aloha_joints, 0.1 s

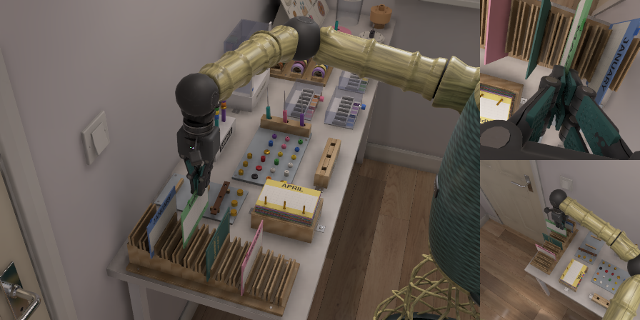R joints 96 13 98 89 -84 -98 -8, 725 152 237, 0 3 -100, 100 -9 -1, 2. Torso joints 561. Base. Camera 425 1062 1091, 17 -75 -64, -97 -23 1
[1.671, 0.233, 1.713, 1.555, -1.463, -1.708, -0.142, 0.02, 0.561, 0.000, 0.000, 0.000]

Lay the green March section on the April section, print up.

[1.734, 0.252, 1.698, 1.547, -1.370, -1.692, -0.119, 0.00, 0.560, 0.000, 0.000, 0.000]
